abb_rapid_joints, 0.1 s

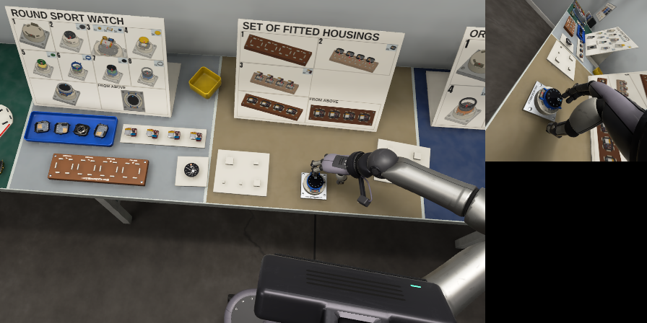R joints 115 62 48 116 -72 -32 -24, 444 -117 61, 0 0 -100, 45 89 1, 53, tips 13 7 105, 20 72 105, 5 72 106, -8 34 55. Torso joints 747. Base. Camera 65 110 1165, 36 0 -93, -3 -100 -1
MoveAbsJ [115.0,62.4,48.4,116.4,-72.5,-32.4,-24.4], vmax, fine, tool0;
g_MoveTo 52.6;
Set_thumb [12.6,6.9,104.7];
Set_index [19.8,72.4,105.2];
Set_middle [5.1,71.9,105.7];
Set_ring [-8.4,33.8,55.4];
Set_torso [747.2];
Set_base [0.0,0.0,0.0];

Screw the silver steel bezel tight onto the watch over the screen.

MoveAbsJ [111.5,70.3,53.4,107.7,-56.6,-46.0,-55.1], vmax, fine, tool0;
Set_thumb [12.7,6.6,104.7];
Set_index [19.8,72.6,105.2];
Set_middle [5.1,72.0,105.7];
Set_ring [-8.4,33.8,55.5];
Set_base [-0.2,0.2,0.0];
